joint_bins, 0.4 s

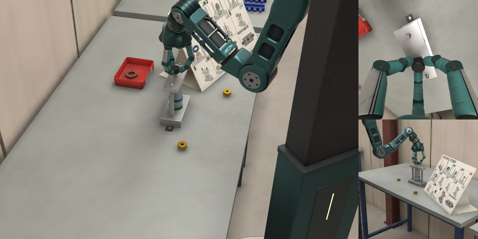R joints -35 8 119 -23 -93 -152, 407 178 181, 1 0 -100, -100 3 -1, 22, tips 0 -19 152, 17 10 152, -16 9 153. Torso joints 828. Base. Camera -857 786 1075, 71 -35 -62, -44 -90 1

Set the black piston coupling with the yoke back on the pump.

128 127 129 128 128 128 58 128 122 128 133 131 128 122 131 128 128 128 128 128
